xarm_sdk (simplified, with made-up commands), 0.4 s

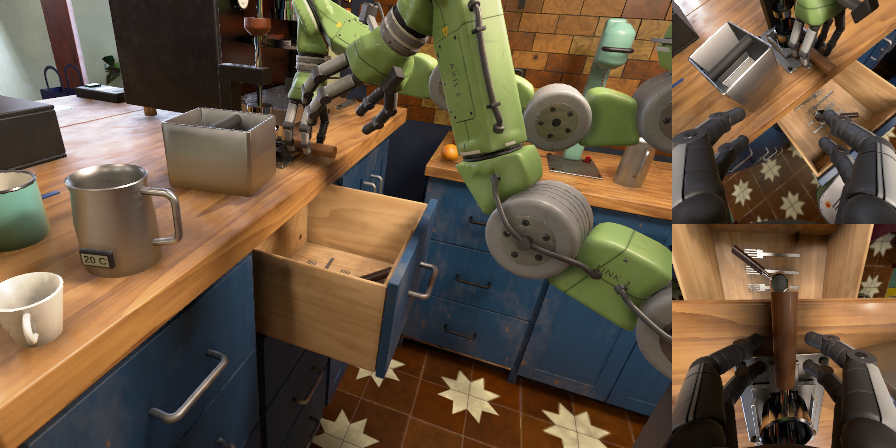R 706 -275 365, 1 9 -100, 13 99 9, 46, tips 18 -30 146, 18 31 147, -18 31 147, -18 -31 146. L 593 -80 482, 55 -35 -76, -71 -68 -20, 86, tips 18 51 147, 18 -51 146, -18 -51 147, -18 51 147. Camera 453 549 618, 19 -87 -46, -97 -24 6
right.set_servo_cartesian([706.0, -274.9, 364.5, 175.0, 0.1, 172.7])
right.set_gripper_position(307)
right.move_thumb(18.1, -30.5, 146.5)
right.move_index(18.4, 31.1, 146.8)
right.move_middle(-18.4, 30.5, 146.9)
right.move_ring(-18.4, -30.7, 146.4)
left.set_servo_cartesian([592.9, -80.2, 481.7, -164.9, -38.4, -55.8])
left.set_gripper_position(580)
left.move_thumb(18.2, 50.8, 146.7)
left.move_index(18.4, -51.2, 146.2)
left.move_middle(-18.4, -50.9, 146.6)
left.move_ring(-18.4, 51.4, 146.6)

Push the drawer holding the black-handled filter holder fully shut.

right.set_servo_cartesian([699.9, -273.4, 397.7, 175.2, 1.6, 172.8])
right.set_gripper_position(250)
right.move_thumb(18.1, -25.5, 146.5)
right.move_index(18.4, 26.1, 146.8)
right.move_middle(-18.4, 24.5, 146.9)
right.move_ring(-18.4, -25.7, 146.4)
left.set_servo_cartesian([593.2, -80.3, 481.6, -164.9, -38.4, -55.8])
left.set_gripper_position(581)
left.move_thumb(18.1, 51.0, 146.7)
left.move_index(18.4, -51.6, 146.6)
left.move_middle(-18.4, -50.6, 146.5)
left.move_ring(-18.4, 51.5, 146.6)
